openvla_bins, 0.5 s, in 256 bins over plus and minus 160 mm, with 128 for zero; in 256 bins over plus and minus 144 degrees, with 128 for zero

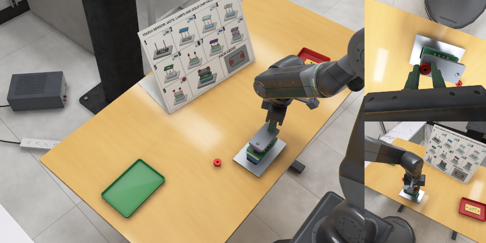R 272 9 1202, 0 60 80, -32 76 -57, 23. Base. Camera 1863, 0 -60 -80

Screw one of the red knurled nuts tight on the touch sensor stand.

128 128 128 128 163 174 46 128 128 128
